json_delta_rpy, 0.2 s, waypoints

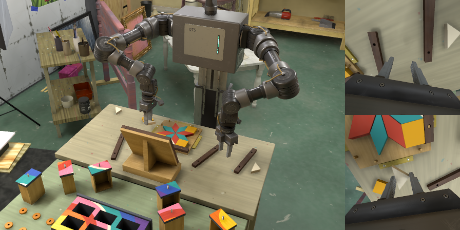R 386 -203 889, 9 0 -100, 100 0 9, 36. L 466 245 888, 0 0 -100, 57 82 0, 47. Base. Camera 1756 539 1948, -77 -33 -55, -40 91 1

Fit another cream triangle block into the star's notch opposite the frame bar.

{"right": {"position": {"x": -37.6, "y": 65.9, "z": -0.2}, "rotation": {"roll": 0.1, "pitch": -1.0, "yaw": 0.4}, "grip": 0.29}, "left": {"position": {"x": -2.6, "y": 67.7, "z": -0.2}, "rotation": {"roll": 0.0, "pitch": 0.0, "yaw": 13.5}}, "base": {"forward": -0.3, "left": 0.0, "turn_left": 0.0}}
